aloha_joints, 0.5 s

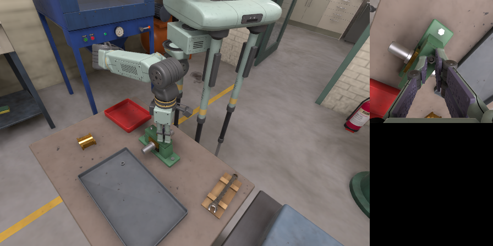R joints -3 107 -72 101 -69 103 -31, 477 393 114, 0 0 -100, 64 77 0, 12. Torso joints 612. Base. Camera 687 808 620, -42 -60 -69, -86 50 8
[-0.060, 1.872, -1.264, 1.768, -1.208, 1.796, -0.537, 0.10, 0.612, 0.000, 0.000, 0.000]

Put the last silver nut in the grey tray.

[-0.076, 1.856, -1.259, 1.756, -1.224, 1.809, -1.657, 0.07, 0.613, 0.000, 0.000, 0.000]
